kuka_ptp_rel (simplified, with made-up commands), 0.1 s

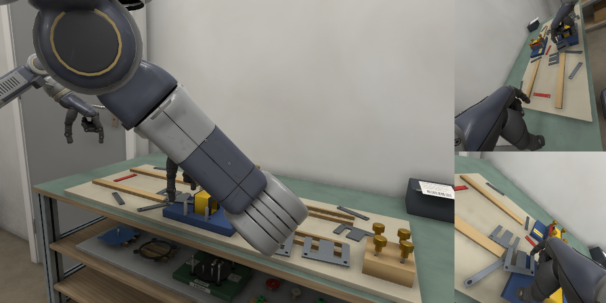R joints 48 45 -95 125 14 -96 62, 399 -102 63, 0 0 -100, 100 1 0, 49, tips 15 3 124, 15 90 125, 6 44 74, -10 41 65, -21 40 59. L joints 74 51 -58 105 77 -95 -34, 427 288 137, 0 0 -100, -65 76 0, 49, tips 15 -3 124, 15 -91 125, 6 -43 74, -10 -40 66, -21 -39 60. Torso joints 560. Base. Camera -162 -511 329, 86 45 -23, 47 -88 4

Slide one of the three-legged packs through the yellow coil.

R: PTP_REL {A1 -0.11, A2 0.13, A3 0.37, A4 0.16, A5 0.27, A6 -0.26, A7 -0.11}
R: GRIP(49.2)
L: GRIP(49.2)
